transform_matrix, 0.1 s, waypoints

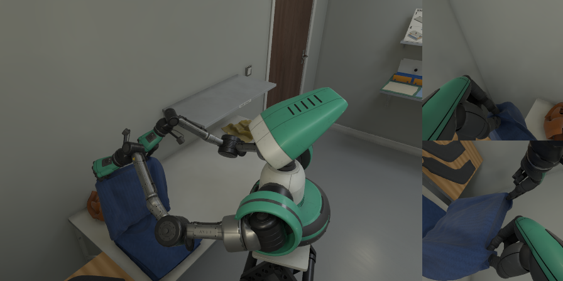R 588 -80 425, 35 -23 -91, 50 86 -3, 0, tips 9 43 122, 17 55 124, 6 45 63, -10 43 56, -22 42 51. L 691 90 425, 36 -21 -91, -79 -59 -17, 0, tips 12 -35 124, 17 -50 125, 7 -45 63, -10 -43 56, -22 -41 51. Base. Camera -47 826 1170, 30 -79 -53, -94 -34 -2
right matrix: -0.793 0.501 0.346 0.588 0.444 0.865 -0.235 -0.080 -0.417 -0.033 -0.908 0.425; gripper: 0.000; thumb: 0.009 0.043 0.122; index: 0.017 0.055 0.124; middle: 0.006 0.045 0.063; ring: -0.010 0.043 0.056; little: -0.022 0.042 0.051
left matrix: 0.504 -0.786 0.358 0.691 -0.778 -0.593 -0.207 0.090 0.375 -0.174 -0.911 0.425; gripper: 0.000; thumb: 0.012 -0.035 0.124; index: 0.017 -0.050 0.125; middle: 0.007 -0.045 0.063; ring: -0.010 -0.043 0.056; little: -0.022 -0.041 0.051
base: 0.000 0.000 0.000

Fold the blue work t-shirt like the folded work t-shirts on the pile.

right matrix: -0.809 0.433 0.397 0.621 0.366 0.900 -0.236 -0.103 -0.459 -0.046 -0.887 0.424; thumb: 0.017 0.062 0.114; index: 0.021 0.035 0.115; middle: 0.006 0.044 0.063; little: -0.021 0.040 0.052
left matrix: 0.534 -0.717 0.448 0.708 -0.715 -0.665 -0.214 0.076 0.451 -0.206 -0.868 0.425; thumb: 0.018 -0.062 0.114; index: 0.022 -0.025 0.112; little: -0.021 -0.041 0.052
base: 0.000 0.000 0.001
